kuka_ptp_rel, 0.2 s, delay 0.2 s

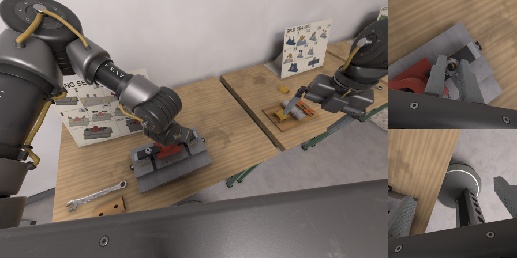R joints 156 56 -138 142 -71 28 -154, 335 -372 313, 0 0 -100, -64 -77 0, 110. L joints 103 -1 -115 128 -67 -37 9, 439 1 150, 48 -25 -84, -47 -88 0, 18. Torso joints 836. Base. Camera 121 -8 640, 55 -7 -83, -12 -99 0

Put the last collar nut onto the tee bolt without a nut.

R: PTP_REL {A1 0.01, A2 -0.01, A3 0.01, A4 0.04, A5 0.01, A6 0.00, A7 0.05}
L: PTP_REL {A1 -1.40, A2 -0.05, A3 -0.76, A4 -0.65, A5 0.29, A6 -1.33, A7 -0.73}
L: GRIP(0.3)
